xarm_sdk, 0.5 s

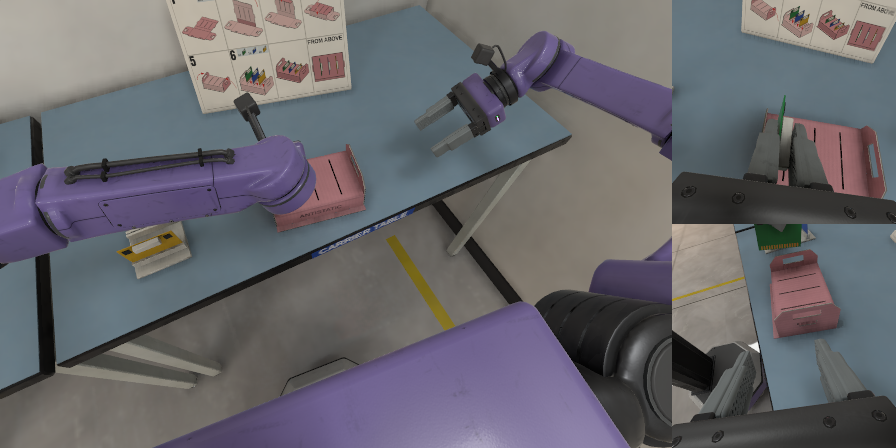R 480 -352 158, 4 82 -57, 100 -5 0, 64. L 522 -50 170, 75 -5 -65, -6 -100 0, 16. Base. Head -20 60. Camera 113 -24 614, 47 -17 -87, -34 -94 0
right.set_servo_cartesian([480.2, -352.1, 158.0, -179.9, -55.1, 86.8])
right.set_gripper_position(582)
left.set_servo_cartesian([522.5, -49.8, 170.2, 179.9, -49.1, -3.3])
left.set_gripper_position(142)
base.move(0.0, 0.0, 0.0)
head.move(-20.0, 60.3)

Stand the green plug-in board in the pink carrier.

right.set_servo_cartesian([480.1, -351.3, 158.3, -179.9, -55.1, 86.8])
left.set_servo_cartesian([522.0, -54.9, 160.7, 180.0, -49.0, -3.1])
left.set_gripper_position(0)
base.move(-0.2, 0.0, 0.0)
